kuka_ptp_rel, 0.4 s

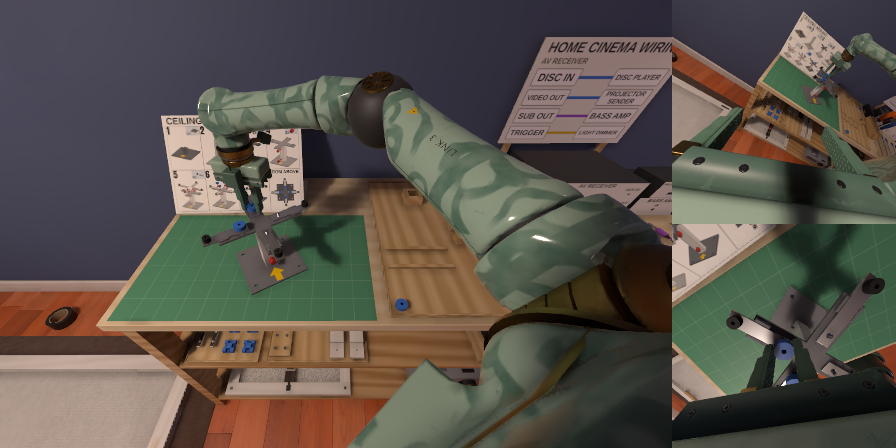R joints 109 20 -114 56 139 -95 -66, 627 -196 164, 0 0 -100, -81 -59 0, 26. L joints -31 45 82 140 -91 96 -30, 292 367 317, 67 -56 -49, -46 -83 32, 110. Torso joints 312. Base. Head -40 43. Camera 140 -53 532, 57 -47 -68, -64 -77 0

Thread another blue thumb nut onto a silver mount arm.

R: PTP_REL {A1 0.72, A2 -0.06, A3 -1.61, A4 0.67, A5 0.45, A6 1.36, A7 48.42}
R: GRIP(0.0)
L: PTP_REL {A1 -0.06, A2 -0.13, A3 -0.09, A4 0.01, A5 -0.04, A6 -0.02, A7 -0.14}
